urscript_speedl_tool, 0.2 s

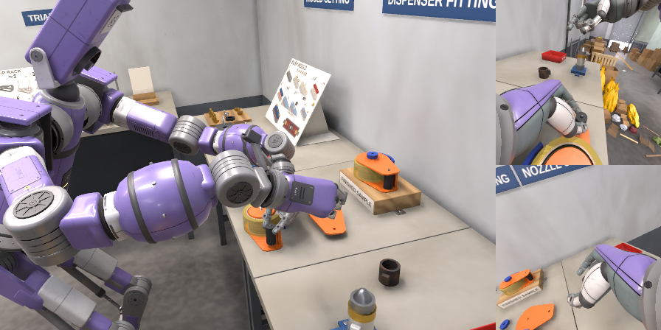R 112 381 644, 28 64 71, 93 0 -37, 27, tips 15 17 124, 16 76 126, 6 43 74, -10 40 66. L 15 534 790, -50 75 -44, -66 0 75, 9, tips 15 -29 124, 16 -62 126, 6 -45 62, -10 -43 56. Camera 1390, -3 42 91, 100 8 0

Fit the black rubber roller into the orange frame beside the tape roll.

speedl(in_tool([0.000, 0.000, 0.000, 0.00, 0.00, 0.00]), a=5) # right
rq_move(183) # right
set_thumb([0.000, 0.000, 0.000]) # right
set_index([0.000, 0.000, 0.000]) # right
set_middle([0.000, 0.000, 0.000]) # right
set_ring([0.000, 0.000, 0.000]) # right
speedl(in_tool([-0.013, 0.000, 0.013, 0.00, 0.00, 0.00]), a=5) # left
rq_move(255) # left
set_thumb([0.000, 0.000, 0.000]) # left
set_index([0.000, 0.000, 0.000]) # left
set_middle([0.000, 0.000, 0.000]) # left
set_ring([0.000, 0.000, 0.000]) # left
